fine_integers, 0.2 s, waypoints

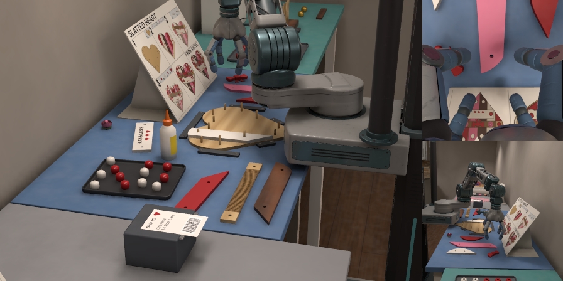R 436 -350 84, 0 0 -100, 71 70 0, 89, tips 0 -54 157, 54 0 158, 0 54 157, -54 0 157. Base. Camera -94 1707 783, 25 -87 -41, -96 -27 -1
43596,-35011,8441,-12084,-28995,18,8900,0,-5392,15720,5405,0,15759,0,5407,15737,-5400,0,15741,0,0,0

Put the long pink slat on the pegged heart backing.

43409,-34997,8563,-12099,-29011,6,8954,0,-5414,15722,5414,0,15761,0,5446,15740,-5490,0,15738,-3004,-1,4
